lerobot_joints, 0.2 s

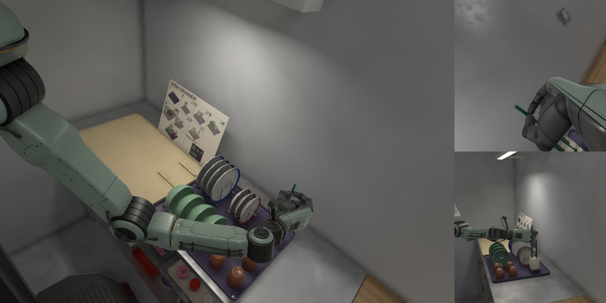R joints 50 32 67 74 -61 14, 707 -379 1091, 69 70 -16, 71 -71 -6, 0, tips 23 44 129, 26 64 131, 8 53 80, -13 50 71. Torso joints 704. Base. Camera 60 -622 1729, 59 51 -63, 74 -65 16
{"j1.pos": 50.2, "j2.pos": 32.3, "j3.pos": 67.4, "j4.pos": 73.6, "j5.pos": -61.0, "j6.pos": 13.6, "grip.pos": 0, "thumb_x.pos": 22.5, "thumb_y.pos": 44.0, "thumb_z.pos": 128.8, "index_x.pos": 25.6, "index_y.pos": 64.2, "index_z.pos": 130.7, "middle_x.pos": 8.2, "middle_y.pos": 52.7, "middle_z.pos": 80.4, "ring_x.pos": -13.3, "ring_y.pos": 50.2, "ring_z.pos": 70.8, "t1.pos": 704.2, "forward.pos": 0.0, "left.pos": 0.0, "turn_left.pos": 0.0}

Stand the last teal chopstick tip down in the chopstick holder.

{"j1.pos": 50.1, "j2.pos": 32.2, "j3.pos": 66.7, "j4.pos": 74.0, "j5.pos": -60.6, "j6.pos": 12.8, "grip.pos": 0, "thumb_x.pos": 23.1, "thumb_y.pos": 46.9, "thumb_z.pos": 127.6, "index_x.pos": 25.9, "index_y.pos": 61.6, "index_z.pos": 129.4, "middle_x.pos": 8.2, "middle_y.pos": 52.7, "middle_z.pos": 80.3, "ring_x.pos": -13.3, "ring_y.pos": 50.3, "ring_z.pos": 70.7, "t1.pos": 704.3, "forward.pos": 0.0, "left.pos": 0.0, "turn_left.pos": 0.0}
